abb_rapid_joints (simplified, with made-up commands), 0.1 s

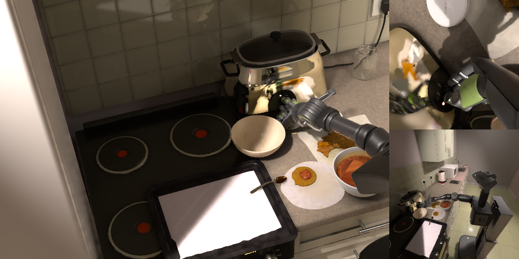R joints 95 12 61 33 93 33 26, 792 -140 49, 100 5 -5, -5 -6 -100, 13, tips 16 31 114, 25 62 112, 7 60 115, -12 46 64, -26 44 58. Torso joints 738. Camera -519 627 1375, 69 -24 -68, -40 -92 -7
MoveAbsJ [95.1,12.5,61.0,32.6,93.0,32.9,26.1], v10, fine, tool0;
g_MoveTo 13.1;
Set_thumb [15.8,31.5,113.5];
Set_index [25.3,61.9,112.3];
Set_middle [7.1,59.7,114.8];
Set_ring [-12.0,46.3,63.7];
Set_little [-26.0,44.2,58.2];
Set_torso [738.4];

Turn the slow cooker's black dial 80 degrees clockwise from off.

MoveAbsJ [94.3,11.4,61.8,30.3,93.9,33.1,24.3], v100, fine, tool0;
g_MoveTo 11.7;
Set_thumb [16.1,32.9,112.8];
Set_index [25.3,61.6,112.2];
Set_middle [7.1,59.3,114.7];
Set_ring [-12.0,46.3,63.8];
Set_little [-25.9,44.3,58.2];
